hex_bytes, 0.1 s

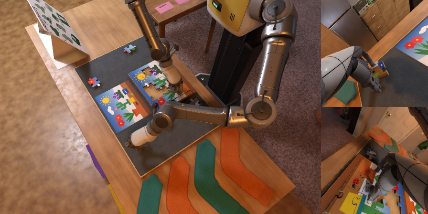R 74 1019 687, 0 100 -1, 52 -1 -85, 30, tips 14 19 122, 16 83 124, 7 47 80, -11 43 71. L -91 1002 378, -1 100 0, 92 1 40, 26, tips 15 -21 122, 17 -78 124, 7 -49 68, -11 -46 61. Base. Camera 1896, 0 87 49, 100 0 0

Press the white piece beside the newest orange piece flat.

7EF7B87CF8037FF895B62800800800800800800800800800800800800800800800800800800E51800800800800800800800800800800800800800800800
